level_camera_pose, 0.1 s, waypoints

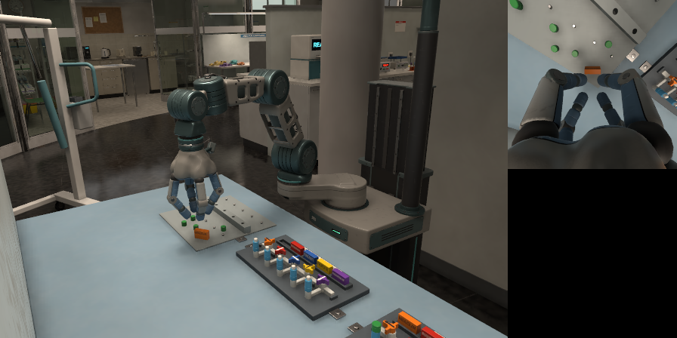R -152 413 913, 1 100 0, 39 0 -92, 32, tips 0 -26 158, 25 0 158, 0 25 158, -25 0 158. Base. Camera 502, -1 32 95, 100 3 0
R462603478501600500539500408032t500500500i500500500m500500500r500500500 B500500500

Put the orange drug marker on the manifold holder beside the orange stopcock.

R462604478500600500539500408032r499500500
